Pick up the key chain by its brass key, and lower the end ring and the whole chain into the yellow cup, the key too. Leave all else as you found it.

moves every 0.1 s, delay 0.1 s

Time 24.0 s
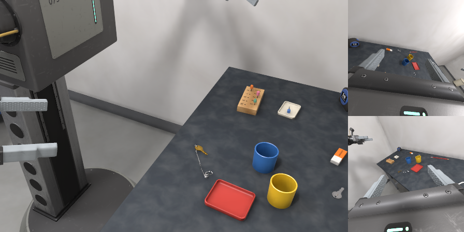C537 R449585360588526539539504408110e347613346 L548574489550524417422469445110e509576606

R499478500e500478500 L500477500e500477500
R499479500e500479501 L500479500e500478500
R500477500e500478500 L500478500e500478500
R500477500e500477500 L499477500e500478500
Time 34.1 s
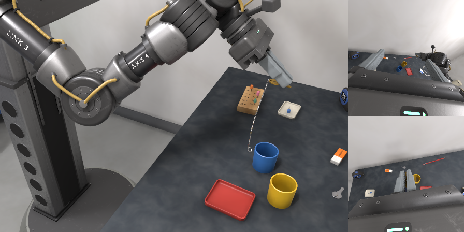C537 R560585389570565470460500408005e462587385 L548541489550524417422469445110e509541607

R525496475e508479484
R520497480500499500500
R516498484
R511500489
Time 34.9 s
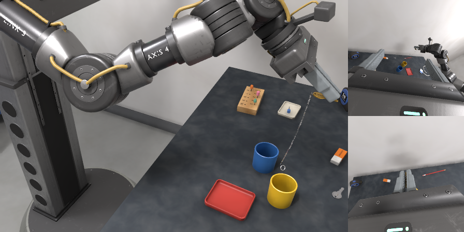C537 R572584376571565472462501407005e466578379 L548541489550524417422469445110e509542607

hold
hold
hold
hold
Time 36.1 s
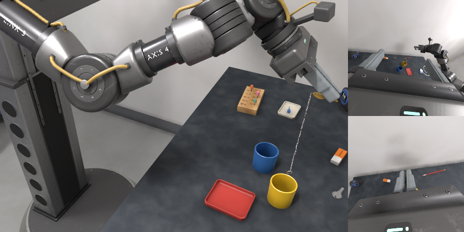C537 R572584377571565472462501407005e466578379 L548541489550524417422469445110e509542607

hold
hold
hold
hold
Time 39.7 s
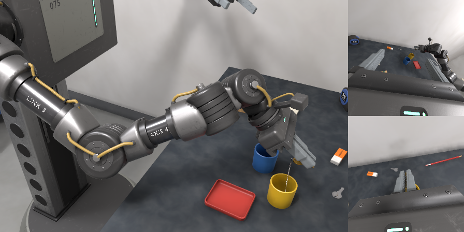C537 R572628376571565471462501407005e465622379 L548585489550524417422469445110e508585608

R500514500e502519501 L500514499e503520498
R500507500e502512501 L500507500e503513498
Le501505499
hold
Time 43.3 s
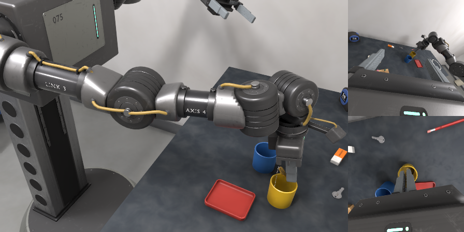C537 R565642379519598493463500407005e481596391 L548590489550524417422469445110e509591607

R499526501e497518501
R500523500e498512501
R499518500e498509500
R499512500e499505500
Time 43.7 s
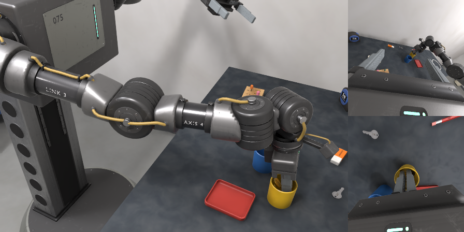C537 R565652380519598493463500407005e480602392 L548590489550524417422469445110e509591607

R500506500e498504499
Re500500500
hold
hold
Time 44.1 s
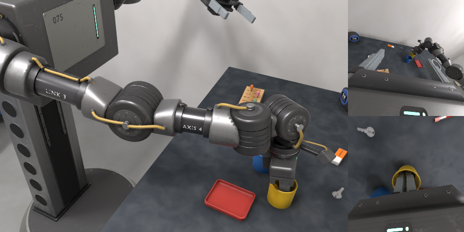C537 R565654380519598493463500407005e480602392 L548590489550524417422469445110e509591607

hold
R500500500500500500510
R500500500500500500507
hold
hold
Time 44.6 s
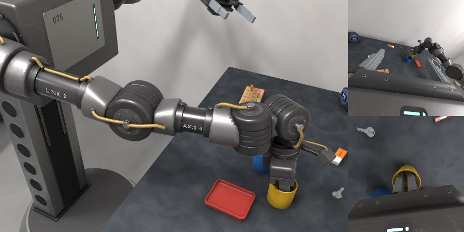C537 R565654380519598493463500407013e480602392 L548590489550524417422469445110e509591607

R499495500
R499488500
R500477500499500498500
R500467500498500495500
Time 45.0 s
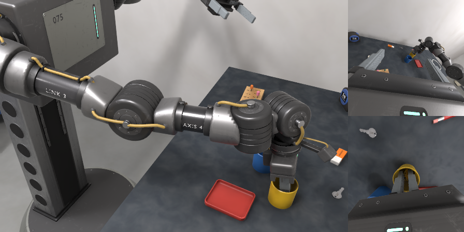C537 R565650380520598492463500407012e480602391 L548590489550524417422469445110e509591607

R498460501496500490540
R495458501494500486540
R491461502493501483540
R487464504493501482540
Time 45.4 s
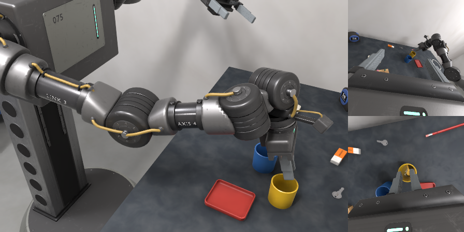C537 R563633380537592485463500407035e478612395 L548590489550524417422469445110e509591607

R484472505494500485540
R486481504496500490540
R491490502498500495540
R496496501499500498532 L500500500
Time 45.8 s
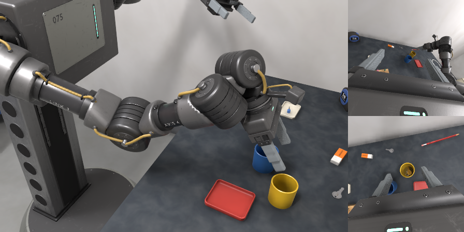C537 R558624382551583480463501407093e476621403 L548590489550524416422469445110e509591607

hold
hold
hold
hold
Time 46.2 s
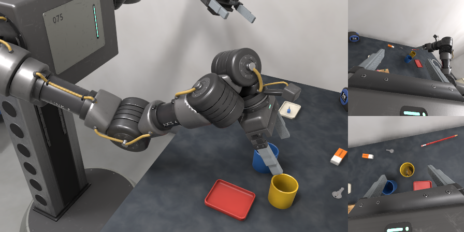C537 R558624382552583479463500407110e476621403 L548590489550524416422469445110e509591607

hold
hold
hold
hold
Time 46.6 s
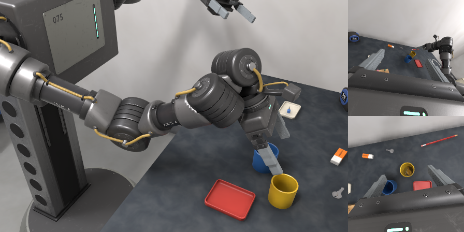C537 R558624382552583479463500407110e476621403 L548590489550524417422469445110e509591607

hold
hold
hold
hold
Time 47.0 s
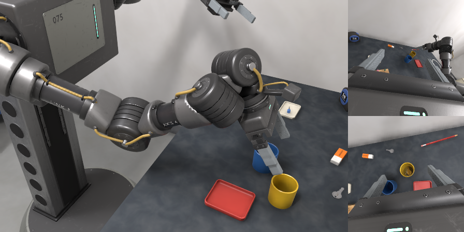C537 R558624382552583479463500407110e476621403 L548590489550524417422469445110e509591607

done
